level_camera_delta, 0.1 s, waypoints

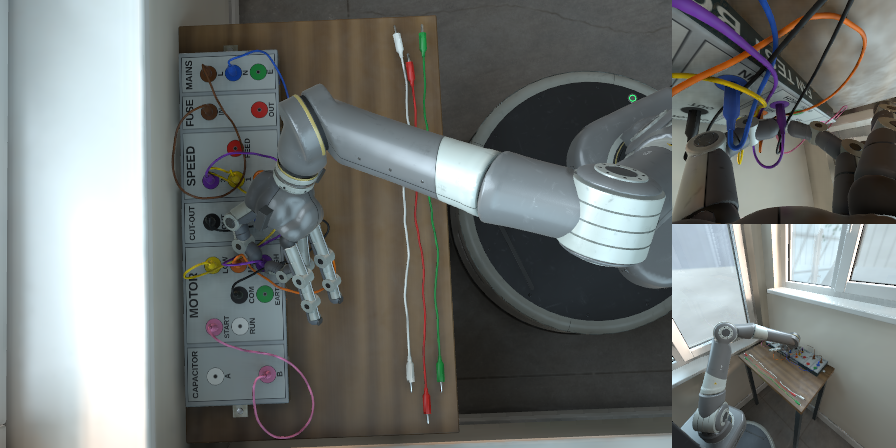R -129 1306 89, -31 71 -63, 81 -15 -57, 10, tips 0 -19 158, 30 117 163, 0 15 159, -30 118 163. Base. Camera 1373, -1 99 12, 100 1 0

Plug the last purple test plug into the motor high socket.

R500500500500500500506t500499500i500508494m500504501r500507495 B500500501
